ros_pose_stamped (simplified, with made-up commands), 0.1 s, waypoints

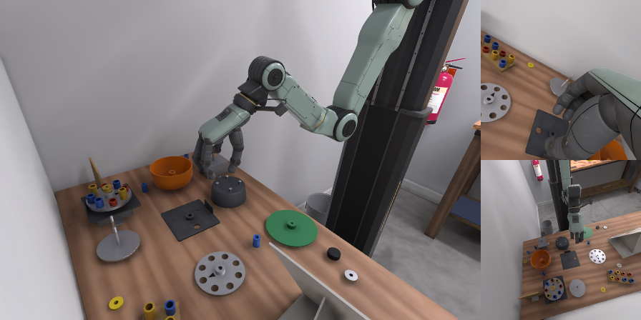R 635 -89 1059, 0 0 -100, 96 -28 0, 38, tips 20 27 149, 31 83 150, 8 85 150, -14 48 80. Base. Camera 969 372 1401, -57 -66 -48, -77 64 3
pose: {position: {x: 0.6349, y: -0.0886, z: 1.0592}, orientation: {x: 0.799, y: 0.601, z: 0.000, w: 0.002}}
gripper: {position: 0.0382}
thumb: {thumb_x: 0.0197, thumb_y: 0.0266, thumb_z: 0.1488}
index: {index_x: 0.0308, index_y: 0.0834, index_z: 0.1501}
middle: {middle_x: 0.0077, middle_y: 0.0845, middle_z: 0.1499}
ring: {ring_x: -0.0137, ring_y: 0.0481, ring_z: 0.0800}
base: {forward: 0.0000, left: 0.0000, turn_left: 0.000}

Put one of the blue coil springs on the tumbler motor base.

pose: {position: {x: 0.6257, y: -0.0625, z: 1.0302}, orientation: {x: 0.814, y: 0.580, z: 0.001, w: 0.002}}
gripper: {position: 0.0354}
thumb: {thumb_x: 0.0196, thumb_y: 0.0316, thumb_z: 0.1473}
index: {index_x: 0.0303, index_y: 0.0803, index_z: 0.1496}
middle: {middle_x: 0.0077, middle_y: 0.0815, middle_z: 0.1494}
ring: {ring_x: -0.0137, ring_y: 0.0481, ring_z: 0.0789}
